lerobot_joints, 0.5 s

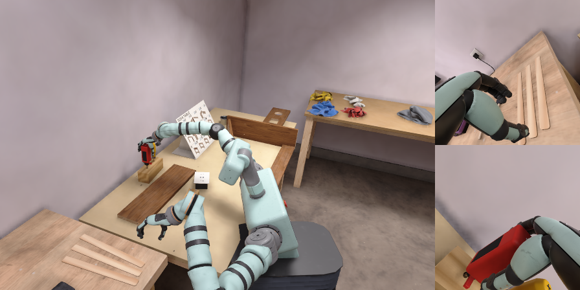R joints -35 134 39 60 126 -43 30, 690 -545 901, 15 -5 -99, 93 -33 16, 72, tips 13 -3 104, 18 82 106, 3 82 105. L joints 96 81 -26 127 113 -123 105, 539 221 1012, 26 0 -97, -97 0 -26, 48, tips 13 -9 104, 18 -70 105, 3 -70 106. Torso joints 69. Base. Camera 373 999 1787, -5 -88 -47, -100 4 4
{"right_j1.pos": -35.5, "right_j2.pos": 134.1, "right_j3.pos": 39.5, "right_j4.pos": 59.8, "right_j5.pos": 126.1, "right_j6.pos": -42.6, "right_j7.pos": 30.3, "right_grip.pos": 89, "right_thumb_x.pos": 12.9, "right_thumb_y.pos": -2.5, "right_thumb_z.pos": 104.5, "right_index_x.pos": 17.7, "right_index_y.pos": 81.8, "right_index_z.pos": 105.5, "right_middle_x.pos": 3.4, "right_middle_y.pos": 81.6, "right_middle_z.pos": 105.4, "left_j1.pos": 95.9, "left_j2.pos": 80.6, "left_j3.pos": -25.7, "left_j4.pos": 127.2, "left_j5.pos": 113.5, "left_j6.pos": -122.8, "left_j7.pos": 104.9, "left_grip.pos": 60, "left_thumb_x.pos": 12.8, "left_thumb_y.pos": -8.8, "left_thumb_z.pos": 104.4, "left_index_x.pos": 17.8, "left_index_y.pos": -69.7, "left_index_z.pos": 105.4, "left_middle_x.pos": 3.4, "left_middle_y.pos": -69.9, "left_middle_z.pos": 105.6, "t1.pos": 69.3, "forward.pos": 0.0, "left.pos": 0.0, "turn_left.pos": 0.0}

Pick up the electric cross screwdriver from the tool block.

{"right_j1.pos": -35.5, "right_j2.pos": 134.1, "right_j3.pos": 39.5, "right_j4.pos": 59.8, "right_j5.pos": 126.1, "right_j6.pos": -42.6, "right_j7.pos": 30.3, "right_grip.pos": 72, "right_thumb_x.pos": 13.0, "right_thumb_y.pos": 7.3, "right_thumb_z.pos": 104.5, "right_index_x.pos": 17.7, "right_index_y.pos": 82.4, "right_index_z.pos": 105.5, "right_middle_x.pos": 3.4, "right_middle_y.pos": 72.0, "right_middle_z.pos": 105.4, "left_j1.pos": 95.9, "left_j2.pos": 80.6, "left_j3.pos": -25.8, "left_j4.pos": 127.2, "left_j5.pos": 113.5, "left_j6.pos": -122.8, "left_j7.pos": 104.9, "left_grip.pos": 60, "left_thumb_x.pos": 13.4, "left_thumb_y.pos": -9.1, "left_thumb_z.pos": 104.6, "left_index_x.pos": 17.8, "left_index_y.pos": -69.8, "left_index_z.pos": 105.4, "left_middle_x.pos": 3.4, "left_middle_y.pos": -70.0, "left_middle_z.pos": 105.7, "t1.pos": 69.3, "forward.pos": 0.1, "left.pos": 0.2, "turn_left.pos": 0.0}
